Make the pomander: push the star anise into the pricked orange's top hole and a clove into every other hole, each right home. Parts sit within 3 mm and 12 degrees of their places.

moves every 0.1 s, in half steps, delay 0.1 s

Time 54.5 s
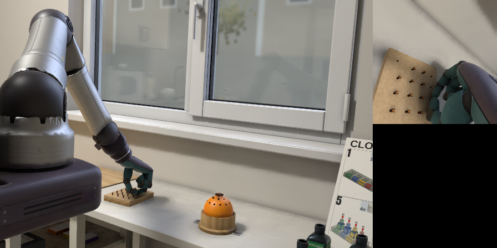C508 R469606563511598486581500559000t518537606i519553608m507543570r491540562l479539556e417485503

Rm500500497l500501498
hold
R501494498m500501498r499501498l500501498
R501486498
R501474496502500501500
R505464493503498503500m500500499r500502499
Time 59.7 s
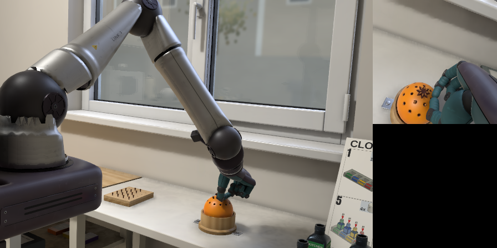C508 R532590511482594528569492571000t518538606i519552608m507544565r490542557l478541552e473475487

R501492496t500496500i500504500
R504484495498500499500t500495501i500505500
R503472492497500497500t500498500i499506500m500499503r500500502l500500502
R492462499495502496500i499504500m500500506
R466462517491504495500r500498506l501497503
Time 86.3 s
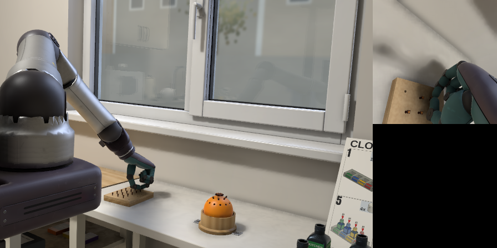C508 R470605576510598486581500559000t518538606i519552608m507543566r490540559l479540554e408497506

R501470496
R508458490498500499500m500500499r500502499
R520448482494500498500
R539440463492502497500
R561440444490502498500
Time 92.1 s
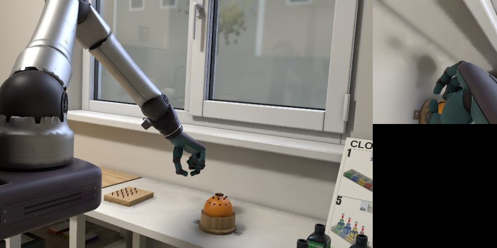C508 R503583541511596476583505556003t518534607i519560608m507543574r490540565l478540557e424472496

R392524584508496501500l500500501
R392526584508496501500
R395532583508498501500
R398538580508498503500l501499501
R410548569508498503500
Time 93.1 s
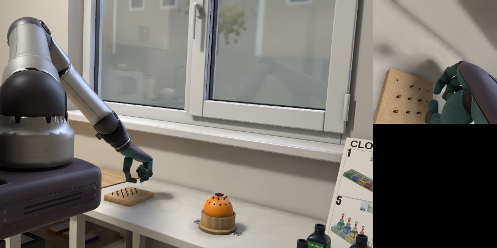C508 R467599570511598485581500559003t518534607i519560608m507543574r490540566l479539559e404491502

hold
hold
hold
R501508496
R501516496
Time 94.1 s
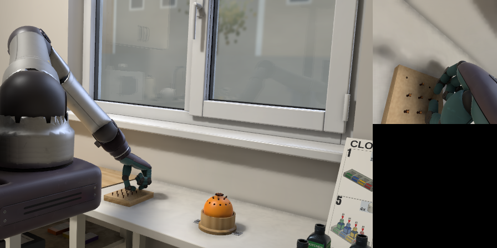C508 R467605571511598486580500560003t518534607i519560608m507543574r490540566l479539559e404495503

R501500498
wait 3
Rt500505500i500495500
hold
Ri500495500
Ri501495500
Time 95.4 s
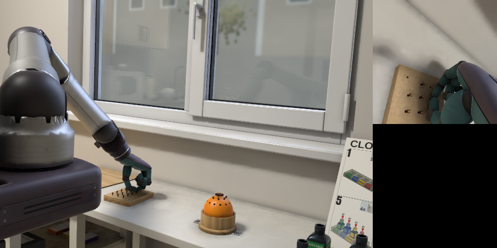C508 R467606571511598486580500560000t518537607i519553608m507543574r490540566l479539559e404496503

Rm500500497r500500497
Rm500500497r500500497l501501498
Rm500500497r500500497l501501498
Rm500500497r500500497l500501498
hold
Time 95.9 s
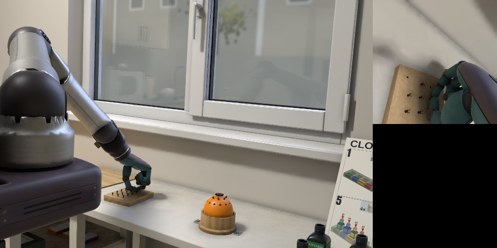C508 R467605571511598486580500560000t518538607i520553608m507544569r490540561l479540555e404496503

Rm500500497r500501497l500500498
R501494498
R501488498
R501478496m500501498r499501499l500501499
R502466494499496497500
R512452485496492494500
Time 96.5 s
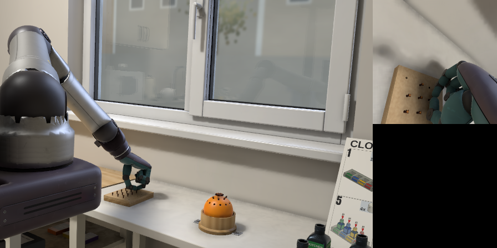C508 R467604571511598486580500560000t518538607i520553608m507544565r490542558l478541553e404494503

R522442474493488491500
R543438452492482488500
R560440435490478486500
R574446421489476483500
R579454414487476483500
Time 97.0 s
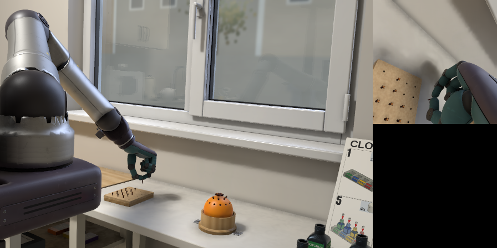C508 R474593564518597483574498567000t518538607i520553608m507545564r490542557l478541552e404485499

R581460413487476483500
R582466411487476483500
R584468410487476483500
R583472407487476483500
R584474410487476483500
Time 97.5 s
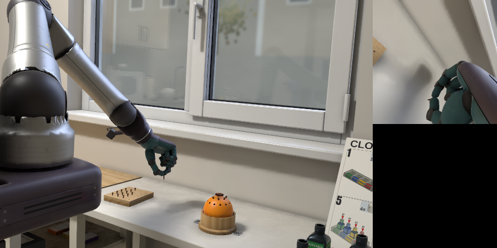C508 R491584546534592479560496580000t518538607i520553608m507545564r490542557l478541552e407477495

R585478408487476483500
R586482410487476483500
R586490410487476483500e523522524
R579502418488476485500e524542534
R571516430490480486500e523558542
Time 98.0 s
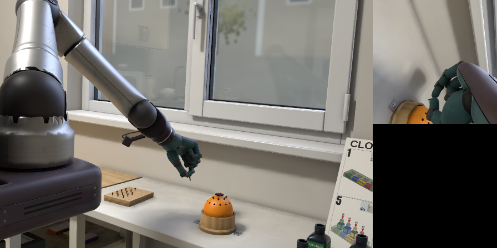C508 R510580527550584478544497590000t518538607i520553608m507545564r490542557l478541552e412476496

R555526450493484489500e519564541
R537530469495488492500e515560535
R521522482e509542522
hold
hold
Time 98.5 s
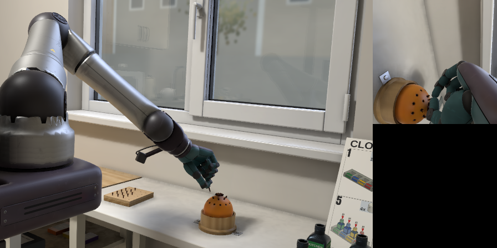C508 R522584517558579480533500594000t518538607i520553608m507545564r490542557l478541552e416488504

hold
hold
R503504499
R503508497
R506510496
R506510496
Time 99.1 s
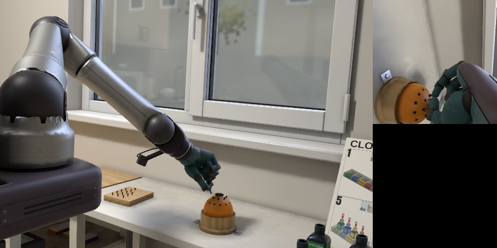C508 R523586517558579480533500594000t518538607i520553608m507545564r490542557l478541552e416489504

R506510496501498498500
R504510495502498494500
R502508494501498492500
R501506496503498491500
R501506496503498492500
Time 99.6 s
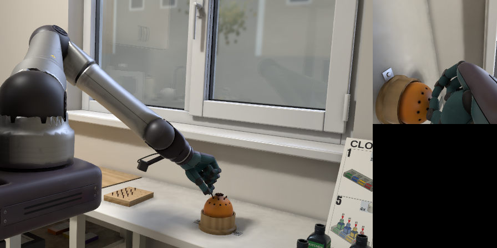C508 R523588517562576481532498595000t518538607i520553608m507545564r490542557l478541552e414496507

R504508495
R504506495
R506508496
Rt501504498
hold
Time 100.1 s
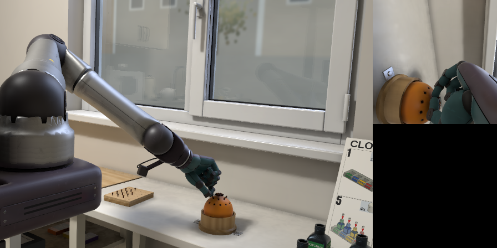C508 R524589516563575482531496595000t517538606i520553608m507545564r490542557l478541552e414500508

R501498498
hold
hold
hold
hold
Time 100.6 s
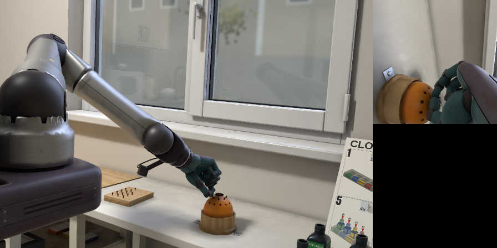C508 R524589516563575482531496595000t518538607i520553608m507545564r490542557l478541552e414499508

hold
Rt501503499i500498499
R499498497t500501500i500499500
R496492499t500498500i500502500
R494486500t500496500i500504500
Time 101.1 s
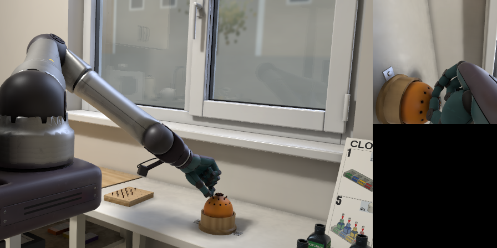C508 R524589516563575482531496595000t518538607i519553608m507545564r490542557l478541552e414499508

R486476503501502503500t500495500i500505500
R477468511502506505500t500498500i499505500m500499504r500500503l500499502
R457464531507512511500m500500506r500500504l501497503
R435466549510518514500m500500506r500499503l501498504
R417478568513524517500m499500506r500500502l500500502
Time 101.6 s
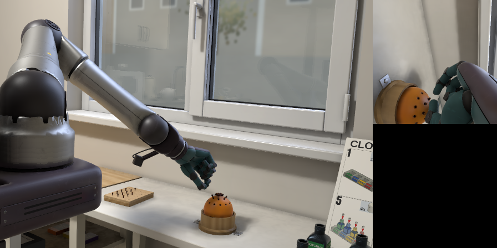C508 R519584520560578481536496593002t518534607i519559608m507544569r490542561l478539555e411491504

R405490578512526519500r500500502l500500502
R401502583513528522500r500500502l501499502
R400508587513528522500m500500502r500500502l501499503
R400514587513528522500r500500502
R400518587513526522500r500500502
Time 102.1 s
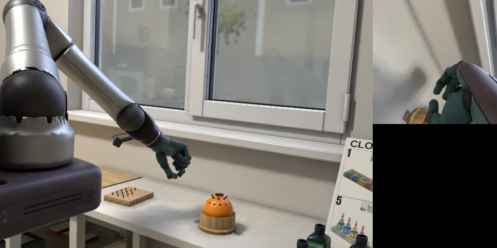C508 R496583539541589479556494583002t518534607i518559608m506544574r490541564l479539559e403479495

R402522585513526522500
R403526584513526522500r500499501
R405532584515528523500r500499501
R406538582513528522500
R418546572514526520500e492542521
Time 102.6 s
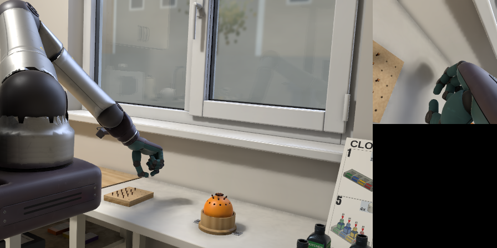C508 R474590557522596482572496569002t518534607i518559608m506544574r490540566l479539559e399484495

R434554559511522517500
R459554536510516514500
R478548520507512511500
R492530505
R496514500503504503500
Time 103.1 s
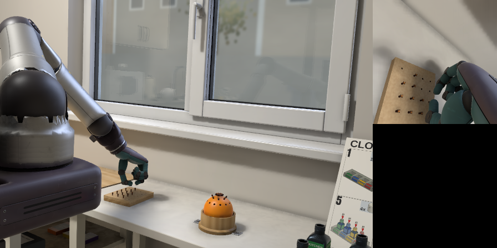C508 R464600566511598485580500560002t518534607i518559608m506544574r490540566l479539559e399491499

hold
hold
hold
R501506496
R501514496
R501520496
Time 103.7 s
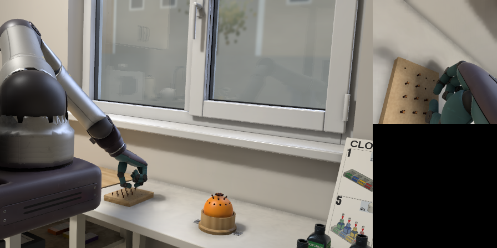C508 R464602566510598486581500559002t518534607i518559608m506544574r490540566l479539559e399493500

R501518498
R501514498
hold
R501504498
R501500498
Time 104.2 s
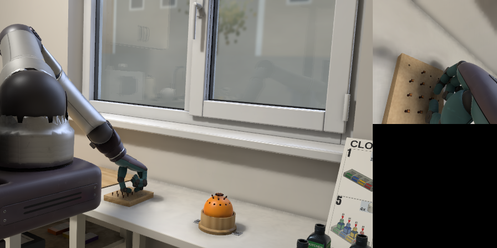C508 R464605566510598486581500559002t518534607i518559608m506544574r490540566l479539559e399495501

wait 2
Rt500505500i500495500
R501498498
Ri501494500
Ri501495499
hold
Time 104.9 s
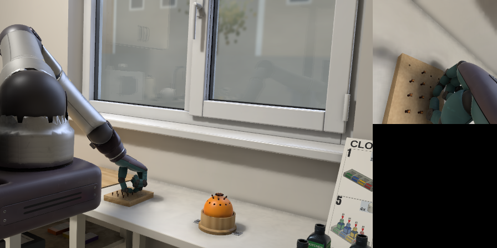C508 R464606566510598486581500559000t518539607i519555609m506544574r490540566l479539559e399495501

Rt500499499i500498499
Rt500502498i500497498m500500498r500500498l500501499
Rt500503497m500500497r500500497l501500497
Rt501504498i501496498m500500497
Rm500500497r500500497l501500497
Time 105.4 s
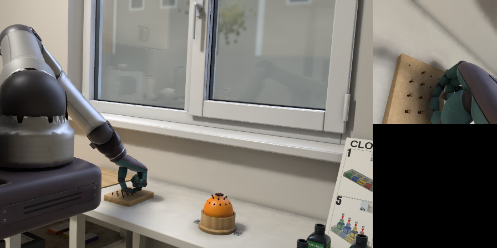C508 R464606566510598486581500559000t517538606i519553608m506544573r490540564l479539558e399495501

Rm500500497r500500497
Rm500500497l500500498
Rm500500497r500500497l500501498
hold
Rm500500497r500501498
R501494498l500501499
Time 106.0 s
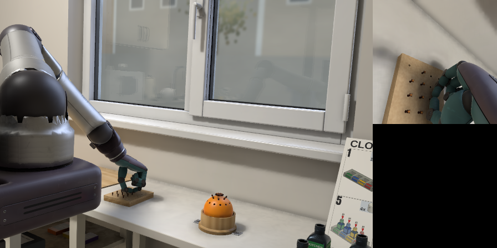C508 R464606566510598486581500559000t518538606i520553608m506544567r490540559l479540554e399495501

R501486498
R501476496499500502500m500501499r500501499l500501499
R507466494500500504500
R520454486500500511500
R541448475500502517500
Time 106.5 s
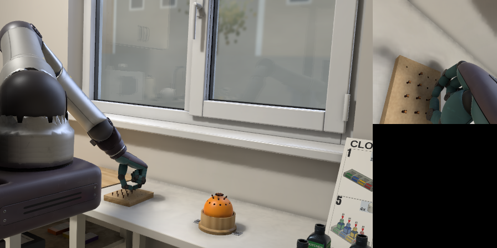C508 R464602566509599486581501559000t518538606i520553608m506544565r490541558l478541552e400492500

R569448457500502523500
R594454443498502529500
R608462433499502532500
R615468432498502533500
R615474430498502533500
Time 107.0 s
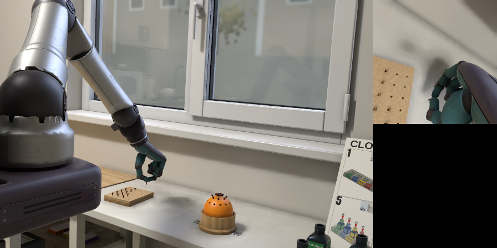C508 R481592556490598485580517558000t518538606i520553608m506545565r490542558l478541552e432471496

R615476430498502533500
R616480428498502533500
R616482428501504532500
R616484428501504532500
R616486428500504534500
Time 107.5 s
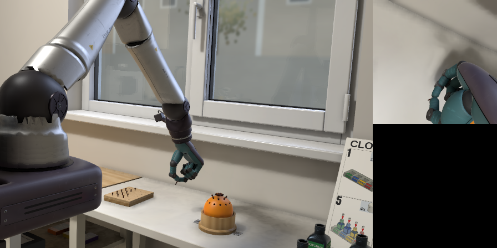C508 R504588541467593484574536556000t518538606i520553608m506545565r490542558l478541552e467466482

R617488426498502533500
R617492426498502533500
R616494423498502533500
R611496424499502532500
R600502424500502530500
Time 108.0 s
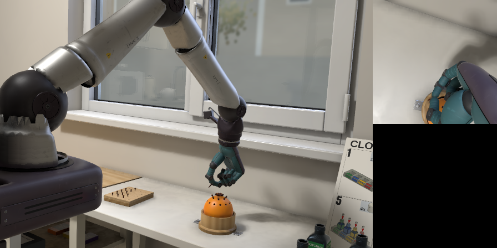C508 R528586526445582484564554554000t518538606i520553608m506545565r490542558l478541552e491475470

R581510432501502526500
R545520448501502522500
R512526466499502515500
R493520485498502510500
hold
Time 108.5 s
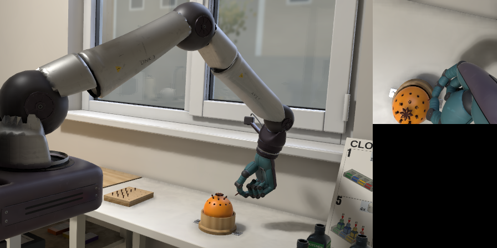C508 R541588515432572484555564553000t518538606i520553608m506545565r490542558l478541552e501484464

hold
hold
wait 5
R496500500
R492504499
R490508498
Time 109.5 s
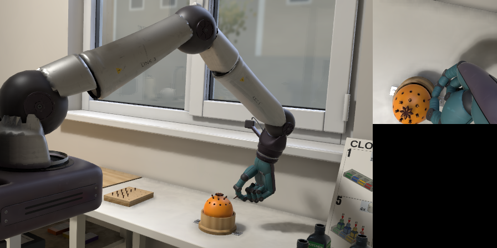C508 R540590514431570484554565553000t518538606i520553608m506545565r490542558l478541552e502485464

R488508498
R490508498
R490506498501500498500
R490504498501500496500
R490504498502500494500
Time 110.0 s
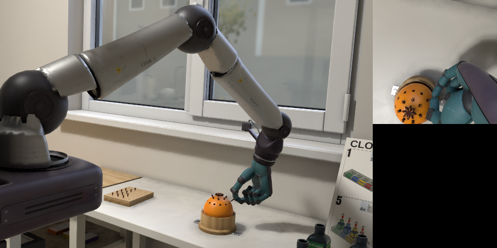C508 R538592514431571484555565553000t518538606i520553608m506545565r490542558l478541552e502485464

R490504498
R490504498500500496500
R492504499
R492504499
R492504499
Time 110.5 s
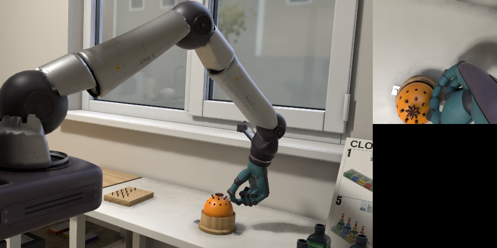C508 R536593514433573485557563553000t518538606i520553608m506545565r490542558l478541552e501483465

hold
hold
R498498499
hold
hold
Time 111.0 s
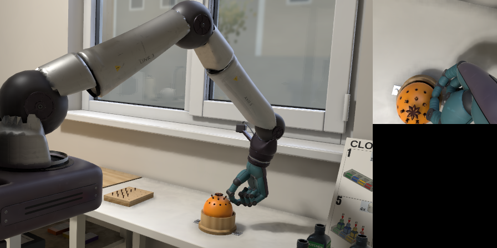C508 R535593514433573485557563553000t518538606i520553608m506545565r490542558l478541552e500482465

hold
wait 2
Rt501504498i500497498r500501499
Rt500502499i500499499
R501498498t500499500i500501500r500499500
Rt500497500i500503500r500499501
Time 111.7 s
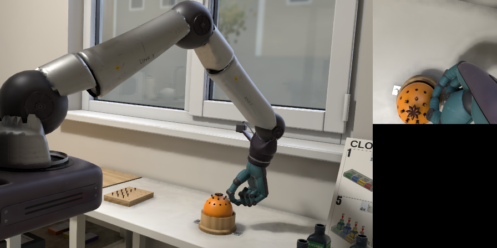C508 R535593514433573485557563553000t518538606i519553608m506545565r490542557l478541552e500482465

Rt500495500i500505500
Rt500497500i499506500m500499503r500500502l500499502
Rm500499505r500499504l500500503
Rm500499507r500499504l500500503
Rm500500506r500500504l500500503
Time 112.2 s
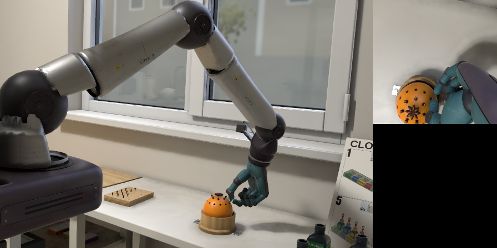C508 R536593514433573485557563553002t518534606i519559608m506544568r490541561l478541554e500482465

R503496499m500499503r499501503l500499502
R507492498m500500502r500500502
R511482504501500496500r500500502l500500502
R511472510501500492500m500501501
R488468527501498485500r500500502
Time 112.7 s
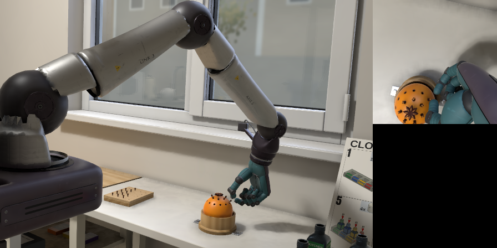C508 R537591515434573485557562553002t518534606i518560608m506543573r490541565l478540558e500482465

R454472545501498479500m500500501l501499501
R416480561501498475500l501499501
R392486567500498470500
R381494569502498467500
R376498571502496467500
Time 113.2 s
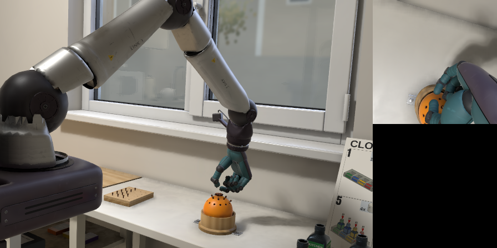C508 R522587527449585485567550554002t518534606i518560608m506543574r490541566l479539559e485470472

R374502569502496465500
R373502568502496467500
R373504566502498467500
R373506568502498467500
R373510568500498466500
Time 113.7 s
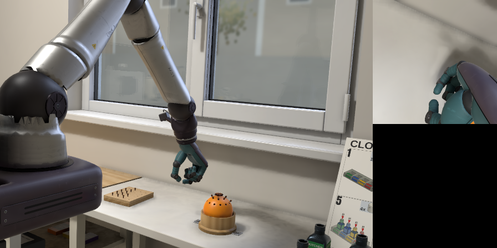C508 R499588540470594485576533556002t518534606i518560608m506543574r490541566l479539559e463464483

R373512566501496464500
R373516566501496464500
R374520564502496465500
R384528560502496467500
R398538552502498471500
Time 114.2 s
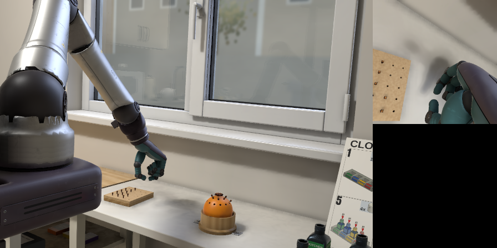C508 R473592555495599485580513558002t518534606i518560608m506543574r490541566l479539559e422471495

R427544537500498477500
R453546523502498482500
R479534509
hold
R498504499501500498500
